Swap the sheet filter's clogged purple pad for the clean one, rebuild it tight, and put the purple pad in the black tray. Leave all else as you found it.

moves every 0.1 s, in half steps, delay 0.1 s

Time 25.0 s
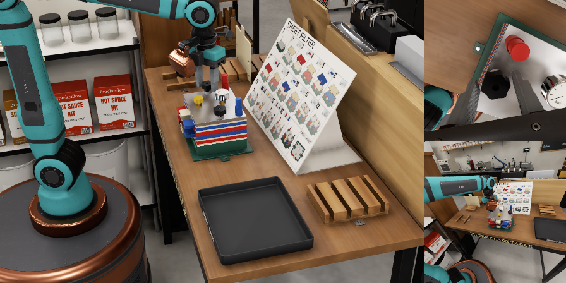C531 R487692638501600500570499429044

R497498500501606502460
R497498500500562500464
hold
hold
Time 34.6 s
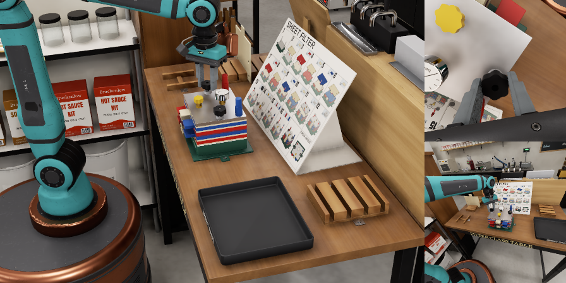C531 R487692638500600500412500547033

R497496500502360499500
R497496500502364499500
R497496500500400500500
hold
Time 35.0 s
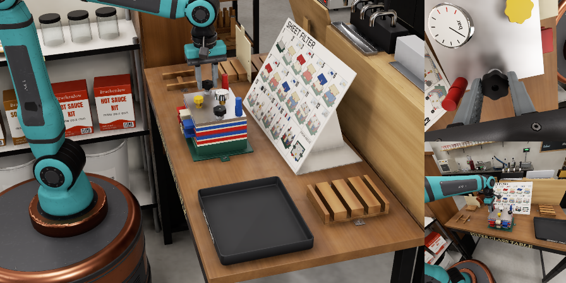C531 R487691638500600501404501470033

R498498501498478501500
hold
hold
hold
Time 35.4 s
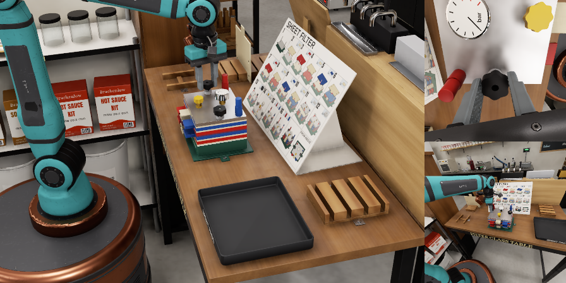C531 R487691638500600500410500455033

R497496500
R497492500
R497488500
R497484500
R497484500
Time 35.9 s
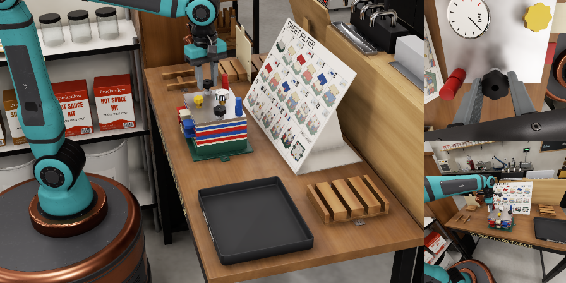C531 R487690638500600500410500455033

R497484500
R498486501
R498486501
R498488501
